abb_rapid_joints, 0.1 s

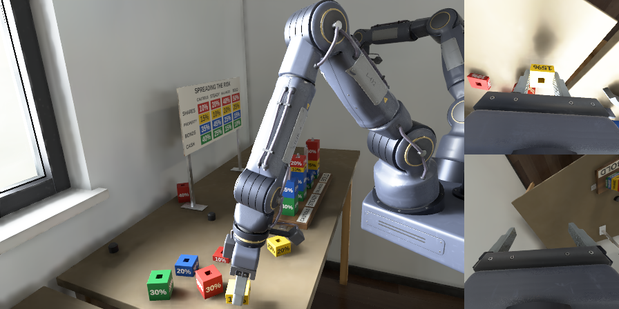R joints 10 30 10 61 -24 79 -8, 578 -329 325, 17 1 -99, -11 99 0, 110. L joints 68 24 -19 108 33 23 -65, 139 617 43, 14 15 -98, -73 68 0, 44. Torso joints 535. Base. Camera -318 910 493, 80 -52 -29, -56 -83 -6
T_ROB_R: MoveAbsJ [9.6,29.9,9.6,61.4,-23.7,78.8,-7.5], vmax, fine, tool0;
T_ROB_R: g_MoveTo 110.0;
T_ROB_L: MoveAbsJ [67.8,24.1,-18.6,107.6,32.9,22.8,-65.1], vmax, fine, tool0;
T_ROB_L: g_MoveTo 44.0;
Set_torso [535.5];
Set_base [0.0,0.0,0.0];

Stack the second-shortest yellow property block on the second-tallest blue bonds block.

T_ROB_L: MoveAbsJ [58.3,17.0,-23.1,115.0,26.7,21.5,-58.0], vmax, fine, tool0;
T_ROB_L: g_MoveTo 33.2;
Set_base [-0.1,0.0,0.0];
